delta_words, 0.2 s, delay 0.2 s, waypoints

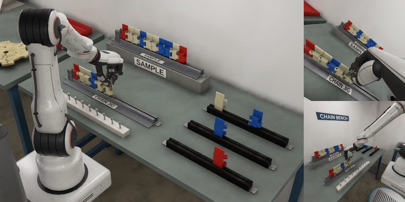R -203 993 1488, 5 100 8, 60 -9 79, 0, tips 20 55 176, 34 76 178, 9 74 178, -14 61 79, -31 59 72. Base. Camera 1097, -1 60 80, 100 2 0

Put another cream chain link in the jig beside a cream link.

R left 7 away 6 tipaway 0t499512496i500496499m500493497r499500500l501500500 B500500500
